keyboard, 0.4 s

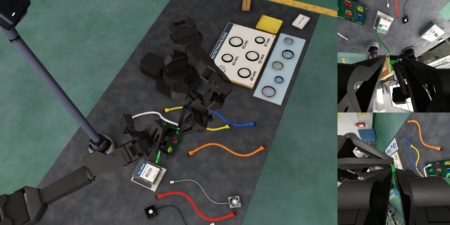R -55 903 498, 62 49 61, -43 87 -26, 5. L -31 903 506, -62 75 -22, 2 -27 -96, 29. Camera 1234, -6 85 53, 100 7 0

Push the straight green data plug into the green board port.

R> i1 e1 j1 x5 L> d8 r11 w5 x1
